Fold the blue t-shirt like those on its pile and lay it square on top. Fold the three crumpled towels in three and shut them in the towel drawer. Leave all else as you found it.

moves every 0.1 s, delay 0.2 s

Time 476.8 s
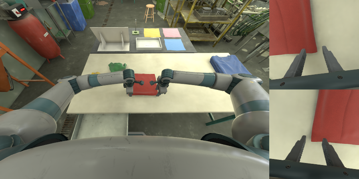C558 R547671345500599514500486599050e625588305 L489671345500599514499514401051e406605319 E500558

R499522499 L500523499
R499519499 L500519499
R499514499 L500514499
R500508501501500500500 L499508501501500500500
R500503503501500500496 L499503503502500500495
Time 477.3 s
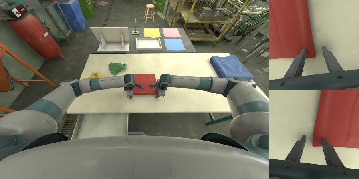C558 R547681345500599515500485599050e623593304 L489681345500599515499515401051e406609316 E500558

R500500505502500500500 L499500505
R499498505502500500492 L499499505502500500491
R499498505502500500500 L499498506
R499498505502500500491 L499498506502500500492
R499498505502500500500 L500498506
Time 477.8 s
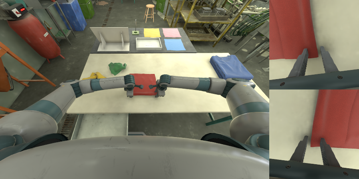C558 R547682346500598517500483598038e623594303 L489682346500598517499517402038e406610316 E500558

R500498505502500500492 L500498505502500500490
R500498506502500500500 L500498505502500500500
R500498505502500500500 L499498505502500500500
hold
R499499501
